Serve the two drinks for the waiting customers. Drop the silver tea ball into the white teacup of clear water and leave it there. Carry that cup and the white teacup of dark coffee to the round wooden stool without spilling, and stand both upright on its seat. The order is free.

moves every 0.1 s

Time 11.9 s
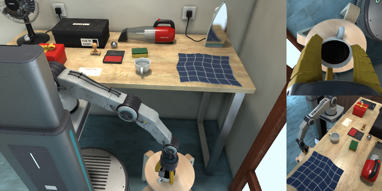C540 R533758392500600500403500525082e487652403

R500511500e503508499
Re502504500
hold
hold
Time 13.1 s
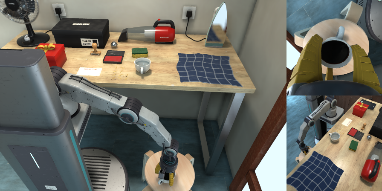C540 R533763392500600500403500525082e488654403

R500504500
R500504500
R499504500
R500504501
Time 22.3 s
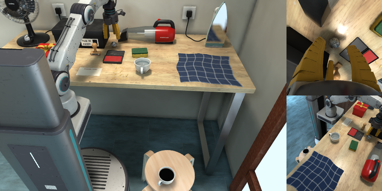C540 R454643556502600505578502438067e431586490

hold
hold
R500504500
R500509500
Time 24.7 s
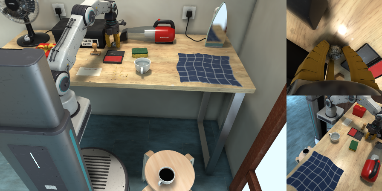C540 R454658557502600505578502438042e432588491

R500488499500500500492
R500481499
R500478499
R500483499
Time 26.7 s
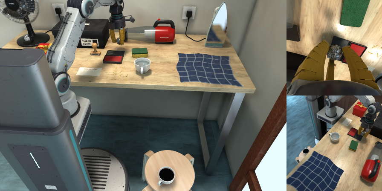C540 R466643538502600504545503411042e435573477

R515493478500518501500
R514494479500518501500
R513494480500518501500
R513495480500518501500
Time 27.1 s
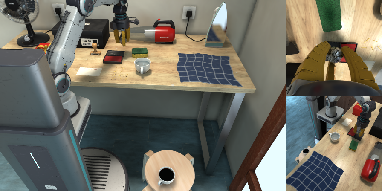C540 R472640529502600503519503402035e437569471

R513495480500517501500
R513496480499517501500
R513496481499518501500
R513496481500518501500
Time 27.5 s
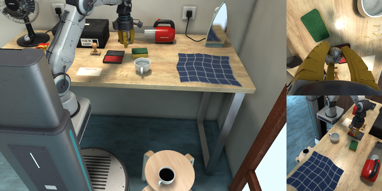C540 R478639520502600502492502400035e439566466

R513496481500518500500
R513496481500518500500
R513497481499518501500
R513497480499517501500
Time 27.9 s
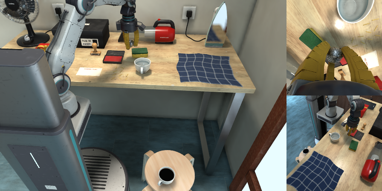C540 R484637512501600502466502406035e441564461

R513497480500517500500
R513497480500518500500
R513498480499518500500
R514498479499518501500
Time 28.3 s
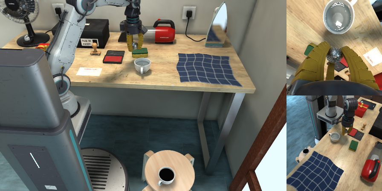C540 R489636504501600501445502417035e442562457

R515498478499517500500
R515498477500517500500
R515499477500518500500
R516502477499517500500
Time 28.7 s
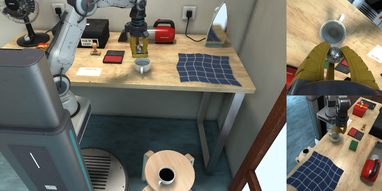C540 R495635495501600501425501434035e445562452

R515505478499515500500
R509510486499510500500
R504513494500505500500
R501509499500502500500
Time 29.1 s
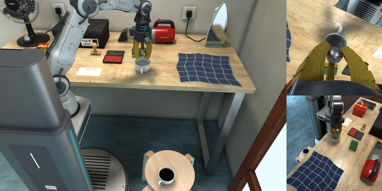C540 R500639487500600500414500449035e447562450

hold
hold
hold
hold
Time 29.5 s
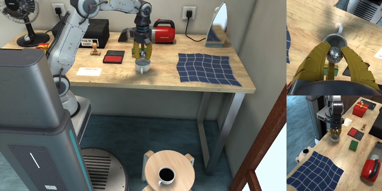C540 R500640487500600500413500450035e447562450

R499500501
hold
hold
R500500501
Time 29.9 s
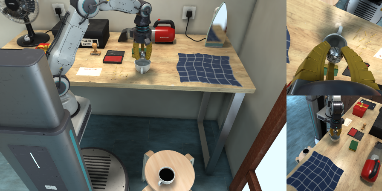C540 R500640487500600500413500450035e447562450

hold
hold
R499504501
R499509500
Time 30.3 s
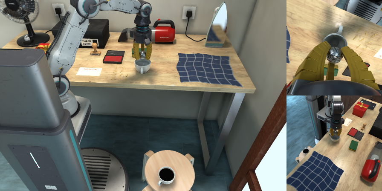C540 R500640487500600500413500450035e447562450

R499511500
R500510500500500500540
R500506501500500500540
R500502501500500500540
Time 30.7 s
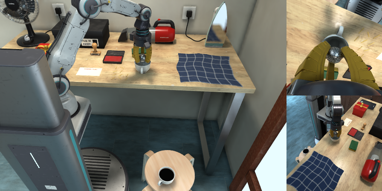C540 R500644487500600500413500450038e448563451

R499500500500500500540
R499500500500500500540
R500500500500500500540
R500500500500500500538
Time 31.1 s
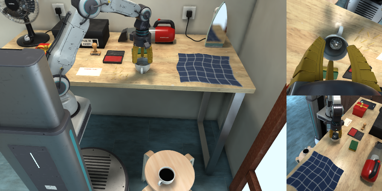C540 R500644487500600500413500450071e448563451

hold
hold
hold
hold
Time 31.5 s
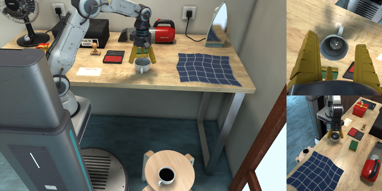C540 R500644487500600500413500450100e448563451

hold
hold
hold
R500503501
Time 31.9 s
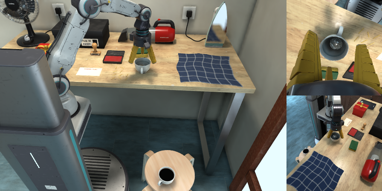C540 R500644487500600500413500450101e448563451

R500507501
R500513501
R500517500
R500515500
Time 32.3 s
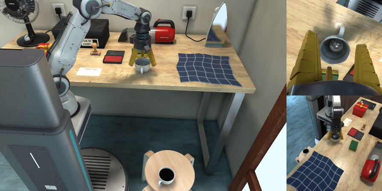C540 R500649487500600500413500450101e449564452

R500509500
R500504500
hold
hold
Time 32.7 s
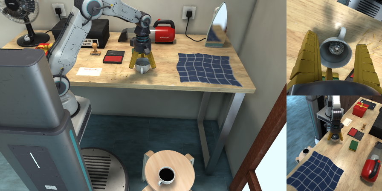C540 R500652487500600500413500450101e450565452

R500500501500500500474
hold
hold
hold
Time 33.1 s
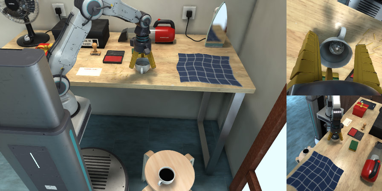C540 R500652487500600500413500450096e450565452

hold
hold
hold
hold
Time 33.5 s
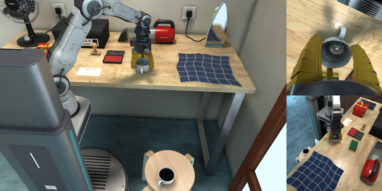C540 R500652487500600500413500450083e450565452

R499498500
R499492500
R500485500
R500481500
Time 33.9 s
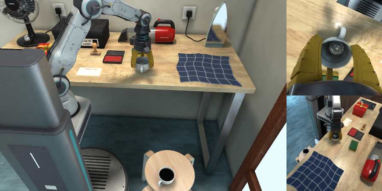C540 R500649487500600500413500450082e449564452

R500481500
R500488501
R500495501
hold
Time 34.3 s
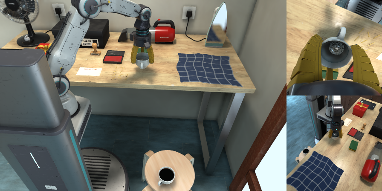C540 R500644487500600500413500450082e448563451

hold
hold
hold
R501497497500501500500
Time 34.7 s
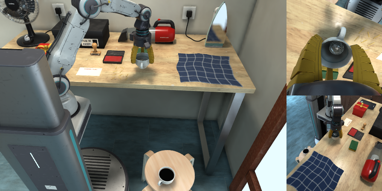C540 R500644487500600500413500450082e448563451

R503495492500503500500
R507492484500507500500
R510490477500510500500
R514489470500512500500
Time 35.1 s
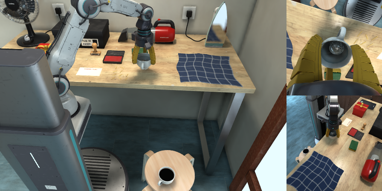C540 R503642481500600500409500458082e448562447

R517490464500515500500
R517492462500517500500
R517495462500517500500
R517500463500517500500
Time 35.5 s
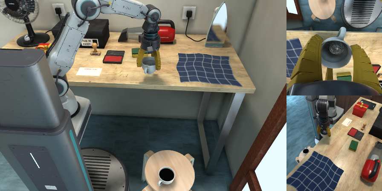C540 R510639465500600500402500481082e451561440

R516506464500517500500
R516511466500517500500
R515516467500517500500
R514522468500517500500
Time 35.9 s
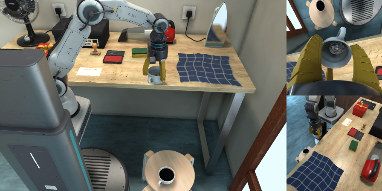C540 R518644449500600500400500507082e456563434

R513526469500517500500
R513532472500518500500
R512537474500518500500
R510542477500517500500
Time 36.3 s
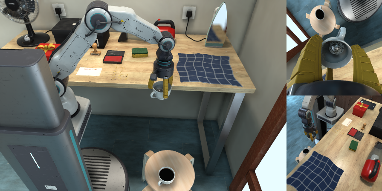C540 R523658436500600500405500533082e464569429

R509544479500516499500
R508547482500516499500
R507549485500516500500
R506550487500515500500
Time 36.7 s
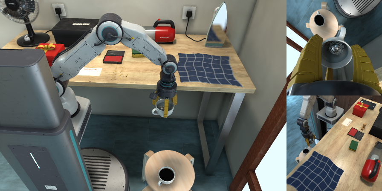C540 R527679428500600500416500555082e474578426

R505549489500515499500
R504550490500514499500
R503551492500513500500
R503551493500513500500
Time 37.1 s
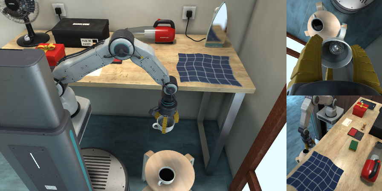C540 R529701423500600500430500571082e483592423

R503550494500513500500
R502551495500512500500
R501551496500511499500
R501551497500510499500
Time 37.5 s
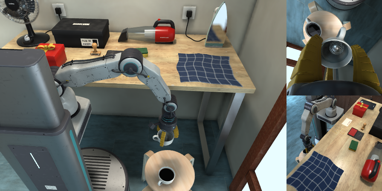C540 R531724421500600500444500583082e490610421

R501551498500509500500
R501552499500508500500
R500551499500508499500
R500549499500507499500
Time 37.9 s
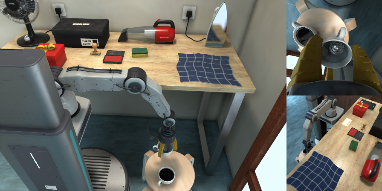C540 R531747420499600500455500589082e493632421

R500545500500505499500
R500534500500503500500
R499522501
R500512501
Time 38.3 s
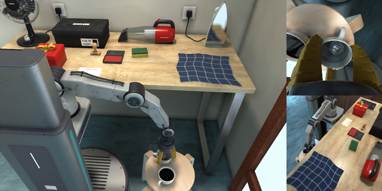C540 R531762420499600500460500592082e491649421

R499507501500500499500
R500503500
R500502500
hold
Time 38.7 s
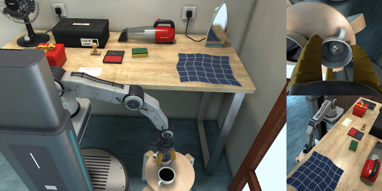C540 R531766420500600500460500592081e491652421

hold
hold
hold
hold
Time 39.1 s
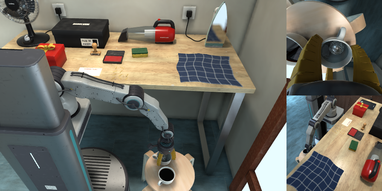C540 R531766420500600500460500592081e491652421

hold
R499500501500500500513
hold
hold
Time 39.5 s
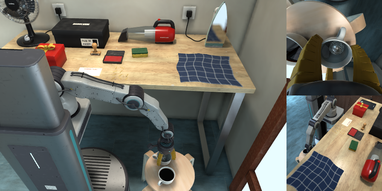C540 R531766420500600500460500592081e491652421

hold
hold
R500500500
hold
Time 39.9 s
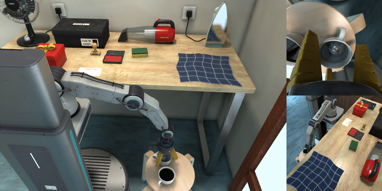C540 R531766420500600500460500592101e491652421

R499494500
R499486500
R501471501
R500458501
